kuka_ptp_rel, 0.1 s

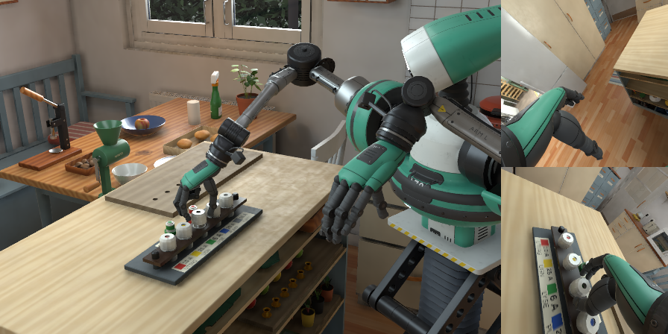R joints 5 109 -13 120 -113 45 -121, 463 -398 79, -1 0 -100, 97 -23 -1, 44, tips 15 17 124, 24 76 125, 6 76 125, -10 40 66, -21 40 59. L joints 109 58 -68 121 80 -98 60, 443 170 298, 0 0 -100, -100 0 0, 96, tips 15 12 123, 21 -106 124, 4 -106 125, -13 -107 122, -28 -104 102. Torso joints 261. Base. Camera 1019 828 747, -46 -80 -38, -86 51 -2

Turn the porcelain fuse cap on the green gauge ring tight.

R: PTP_REL {A1 0.14, A2 0.10, A3 -0.07, A4 0.07, A5 0.10, A6 0.01, A7 0.01}
R: GRIP(43.4)
